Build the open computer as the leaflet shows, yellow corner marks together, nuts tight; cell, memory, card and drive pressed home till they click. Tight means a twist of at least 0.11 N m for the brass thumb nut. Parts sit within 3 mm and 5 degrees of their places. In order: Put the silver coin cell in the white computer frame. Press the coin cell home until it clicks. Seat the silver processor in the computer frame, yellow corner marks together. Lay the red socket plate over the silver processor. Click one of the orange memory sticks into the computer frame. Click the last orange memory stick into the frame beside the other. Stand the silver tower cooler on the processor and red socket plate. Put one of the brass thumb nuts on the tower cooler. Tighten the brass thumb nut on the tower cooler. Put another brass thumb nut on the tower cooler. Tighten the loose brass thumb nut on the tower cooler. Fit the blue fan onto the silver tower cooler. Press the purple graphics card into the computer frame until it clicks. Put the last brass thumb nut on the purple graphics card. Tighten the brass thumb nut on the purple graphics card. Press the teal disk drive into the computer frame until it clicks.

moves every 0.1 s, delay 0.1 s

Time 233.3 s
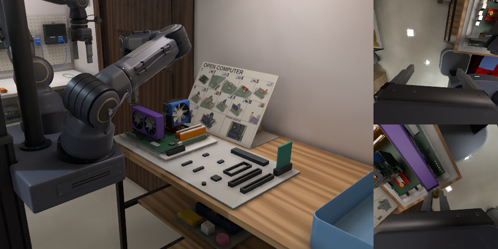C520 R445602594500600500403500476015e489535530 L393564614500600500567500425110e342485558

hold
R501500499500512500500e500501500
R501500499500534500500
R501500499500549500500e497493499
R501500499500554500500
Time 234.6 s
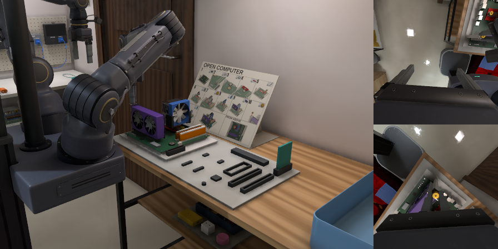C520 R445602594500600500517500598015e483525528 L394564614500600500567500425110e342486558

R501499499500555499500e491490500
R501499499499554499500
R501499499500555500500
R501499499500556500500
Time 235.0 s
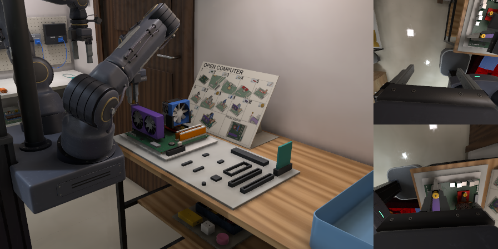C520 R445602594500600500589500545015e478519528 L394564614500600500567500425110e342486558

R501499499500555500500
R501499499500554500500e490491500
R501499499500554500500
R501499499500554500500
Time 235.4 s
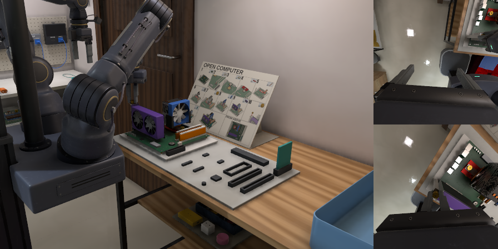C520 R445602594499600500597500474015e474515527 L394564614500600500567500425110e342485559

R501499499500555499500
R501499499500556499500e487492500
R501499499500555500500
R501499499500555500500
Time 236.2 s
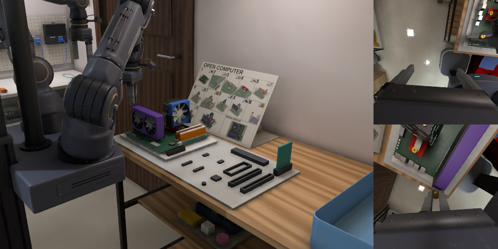C520 R446603594500600500468500405015e461507527 L394564614500600500567500425110e342485559

hold
hold
R500499499501500500510
R500499499501500500508
hold
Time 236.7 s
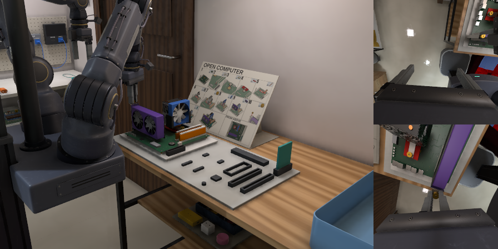C520 R445603594500600500459500409015e460506527 L394564614500600500567500425110e342485559

hold
hold
hold
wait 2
R501486498
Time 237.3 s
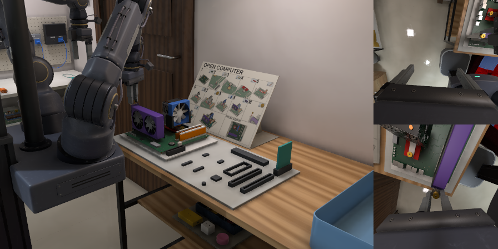C520 R445602594500600500459500409023e460506527 L394564614500600500567500425110e342485558

R504474496e504492490
R516473488500499500500e512489483
R531481479500497500503
R541491473500493500500
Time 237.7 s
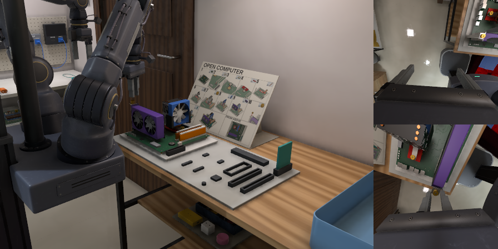C520 R449594592500600500459500409023e462503522 L393564614500600500567500425110e342485558

R544501471500491500500
R546505470500489500500
R545505470500487500500
R545504470499487500500
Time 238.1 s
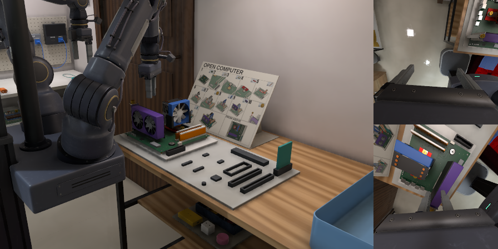C520 R468593580499600501472500404026e472499510 L394564614500600500567500425110e342485559

R546505470500487500500e523501475
R546505469500487500500e523502474
R544505470500487499500e519502476
R544504471500487499500
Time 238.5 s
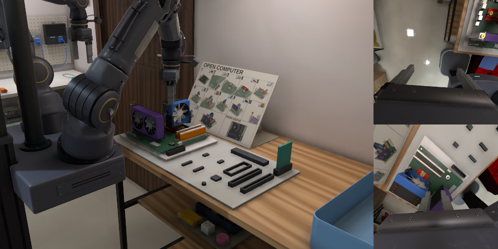C520 R488596567499600500491500400026e482499499 L394564614500600500567500425110e342486558

R545505470500487500500
R546505470500487500500
R546505470500487500500
R544505470500487500500
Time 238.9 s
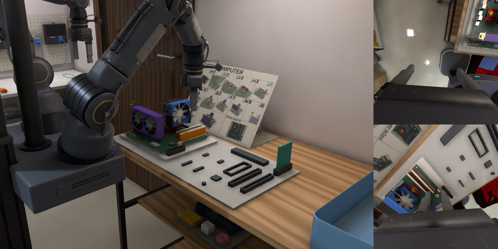C520 R508598555499600500511501401026e489500489 L394564614500600500567500425110e342485558

R544505470500488499500
R544505471500488499500
R546504471500487499500e517513484
R545505471499487500500
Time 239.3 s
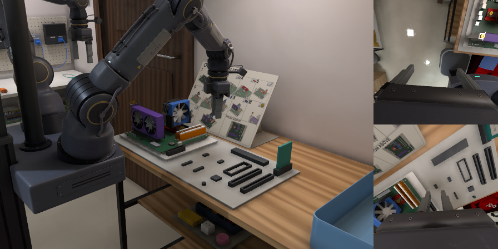C520 R528601542499600501530501405026e495504481 L394564614500600500567500425110e342485558

R545505470499487500500
R544505471500487500500
R544505471500487499500
R545505470500487499500
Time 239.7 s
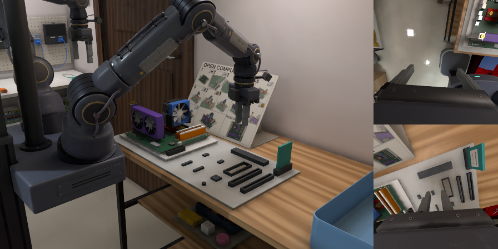C520 R548603529499600500548500412026e502510475 L394564614500600500567500425110e342485558

R545505470500488499500
R543505471500491500500
R540504474500494500500
R531503480500496499500
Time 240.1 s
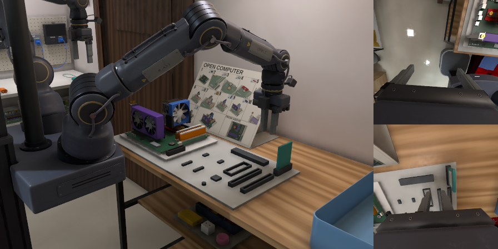C520 R567606516499600500562500422026e509519472 L394564614500600500567500425110e342485558

R522502485
R512500491
hold
R499499500
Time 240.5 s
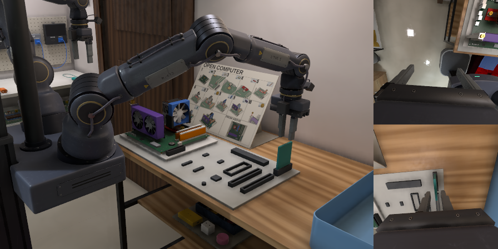C520 R578607509500600500565500424026e513526472 L394564614500600500567500425110e342485558

hold
hold
hold
R499499501
R498499501
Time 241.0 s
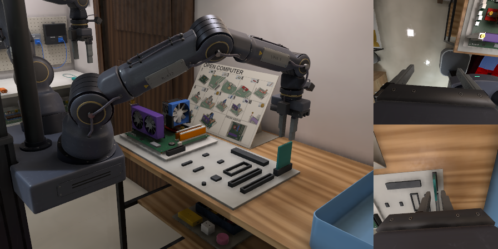C520 R578607509500600500565500424026e513526472 L394564614500600500567500425110e342485558

hold
hold
hold
R500507500
R500515500
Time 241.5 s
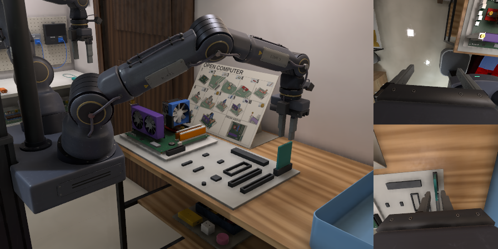C520 R578607510500600500565500424026e513526472 L394564614500600500567500425110e342485558

R499520499e506512498
R499520499
R499516499
R499511500
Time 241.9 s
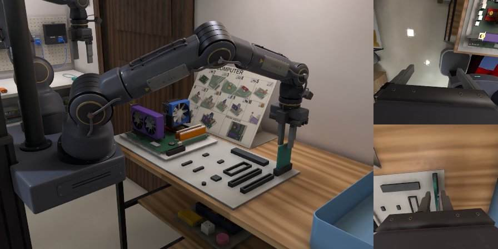C520 R578615510500600500565500424026e515530471 L394564614500600500567500425110e342486558

R499506500
hold
hold
R499498500501500500474
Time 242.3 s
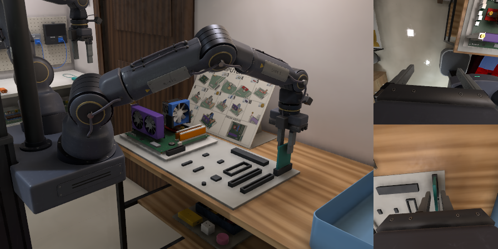C520 R578618510500600500565500424026e515531472 L394564614500600500567500425110e342486558

hold
R499499499500500500500
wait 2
R499499500
hold
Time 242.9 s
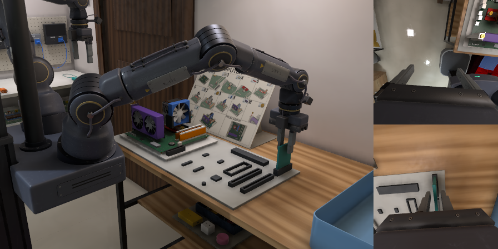C520 R578618510500600500565500424026e515531471 L394564614500600500567500425110e342486558

hold
hold
hold
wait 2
R499487500
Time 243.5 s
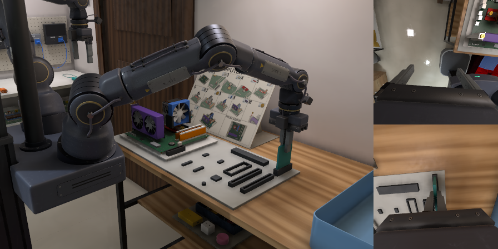C520 R578618510500600500565500424006e515531471 L394564614500600500567500425110e342486558

R496475501
R482474506
R466482512
R456490515
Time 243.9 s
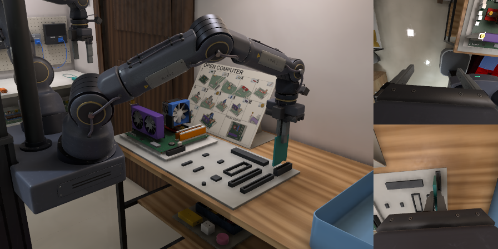C520 R573610512500600500565500424006e513525471 L394564614500600500567500425110e342486558

R451496517
R450499517
R450499517
R451499517
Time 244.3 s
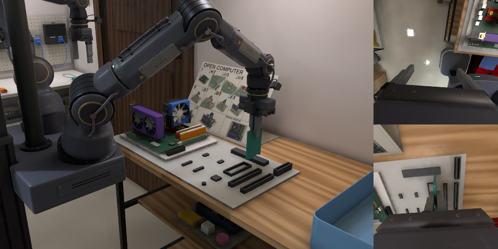C520 R552609519500600500565500424006e505513470 L394564614500600500567500425110e342486558

R450500517e487485503
R450500517e488487504
R450499517e488488507
R449499518e488488509
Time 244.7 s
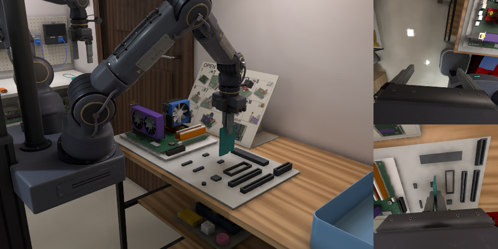C520 R530609527500600500565500424006e499506471 L394564614500600500567500425110e342486558

R450499517e489490511
R451500517e490492512
R452499517
R453499516
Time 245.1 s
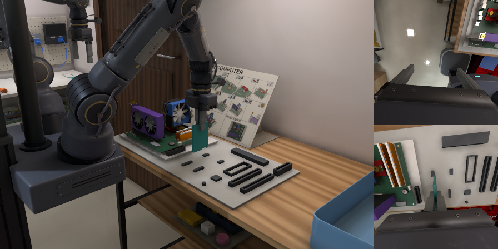C520 R508609535500600500565500424006e493501476 L394564614500600500567500425110e342485558

R456500515
R465500512
R474499508
R486499503
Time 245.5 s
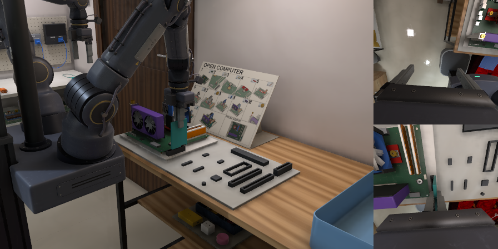C520 R491609541500600500565500424006e489498482 L394564614500600500567500425110e342486558

hold
hold
hold
hold
hold
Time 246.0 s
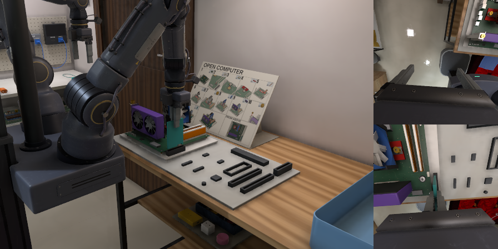C520 R489609542500600500565500424006e488498483 L394564614500600500567500425110e342486558

hold
R501500499
hold
hold
R499499499
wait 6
R500502499
R500505499
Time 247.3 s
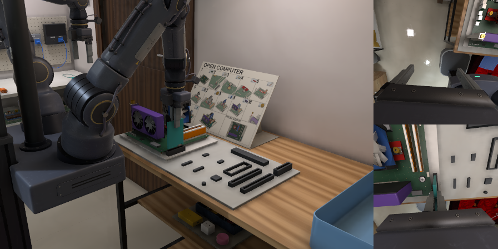C520 R489609542500600500565500424006e488498483 L394564614500600500567500425110e342486558

R500506499
R499505499
hold
hold
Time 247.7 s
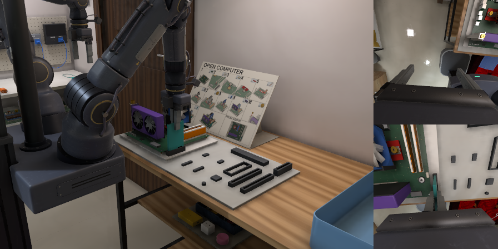C520 R490611542500600500565500424006e489499485 L394564614500600500567500425110e342486558

hold
R500505499
R500511499
R500512499
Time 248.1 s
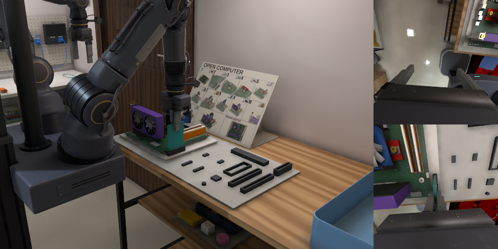C520 R489613542500600500565500424006e490499485 L394564614500600500567500425110e342486558

R499509499
R500511499
R500515499
hold
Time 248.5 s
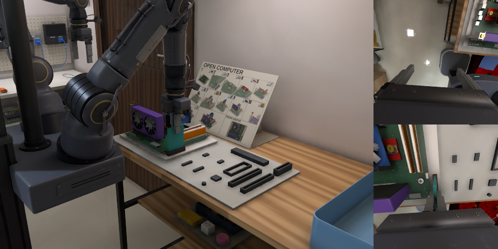C520 R489615542500600500565500424006e490500487 L393564614500600500566500425110e342485559

hold
R500511499
R500506499
R500502499
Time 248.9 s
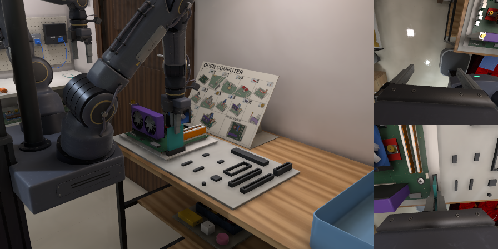C520 R490615542500600500565500424006e490500487 L393564614500600500567500425110e342485559

R500498499
R500497499
hold
hold
hold
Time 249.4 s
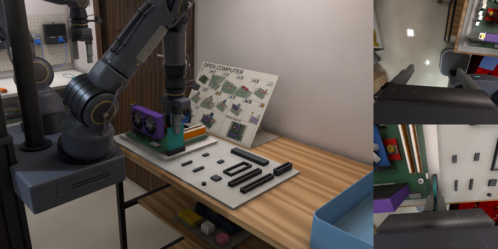C520 R490615542500600500565500424006e490500487 L394564614500600500567500425110e342486559

R500498499
R500499499500500501510
R500500499500500501509
hold
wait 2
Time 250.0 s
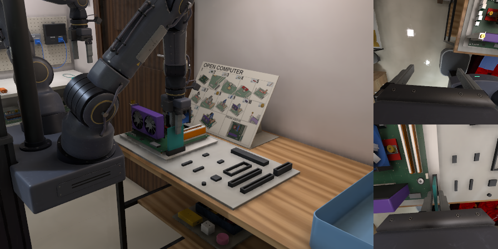C520 R490615542500600500565500424016e490500487 L394564614500600500567500425110e342485558

R499499499
hold
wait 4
R499489499
R499477499
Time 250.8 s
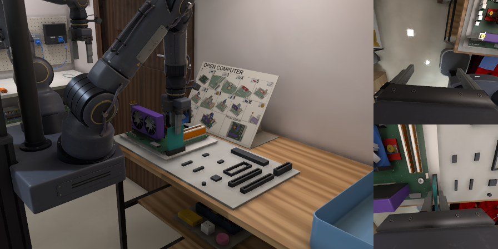C520 R490615542499600500565501424015e490500487 L394564614500600500567500425110e342486558

R497466498
R494461497e486486478
R486459494e483485476
R478461490500500500540e479484476
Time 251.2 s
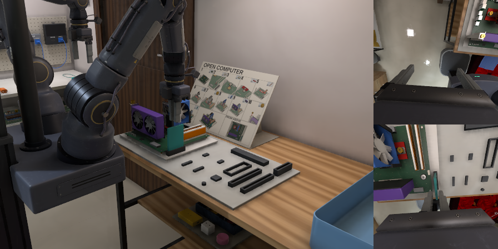C520 R488601541499600500565501424015e485495479 L394564614500600500567500425110e342486558

R474461489500500499540e477485476
R474462489500500500540
R476465490499500500540
R477467490499500500540
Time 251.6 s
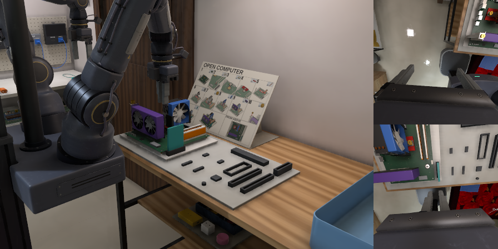C520 R477582536500600500565500424020e473487466 L394564614500600500567500425110e342485559

R482475492500500500540
R488482495500500501538
R494490497
hold
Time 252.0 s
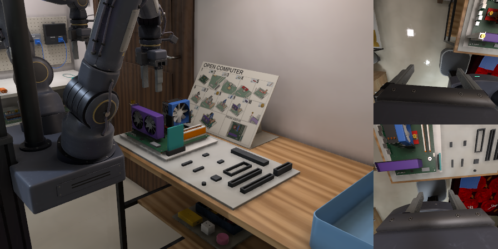C520 R470573534500600500565500424071e468486461 L394564614500600500567500425110e342485559

hold
hold
hold
hold
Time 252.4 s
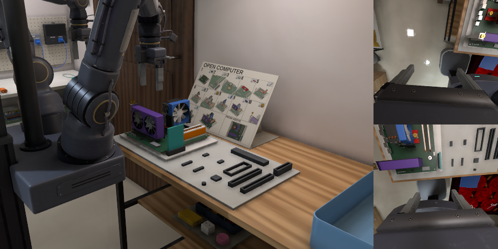C520 R470572534499600500565500424080e468485461 L394564614500600500567500425110e342485559

hold
hold
hold
hold
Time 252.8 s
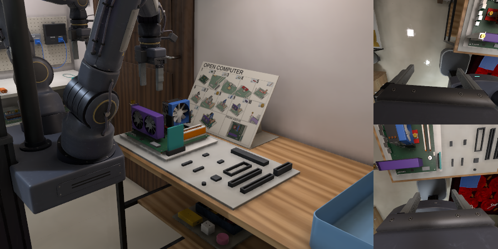C520 R470572534499600500565500424080e468486461 L394564614500600500567500425110e342485559

done
